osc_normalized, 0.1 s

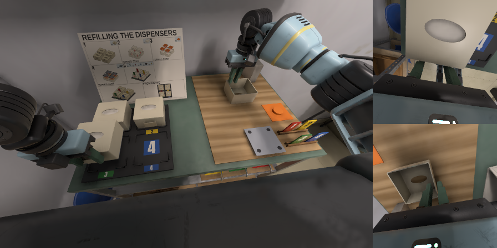R 642 -288 953, -1 5 -100, 0 100 5, 14. L 340 248 951, 0 -2 -100, 1 -100 2, 46. Base. Head -8 55. Camera 185 -10 1301, 57 -8 -82, -14 -99 0

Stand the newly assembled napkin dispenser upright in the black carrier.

[0.000, -0.003, -0.005, -0.010, -0.005, 0.009, 0.74, 0.001, 0.004, -0.066, 0.000, 0.000, 0.000, 0.46, 0.000, 0.000, 0.000, 0.000, 0.000]
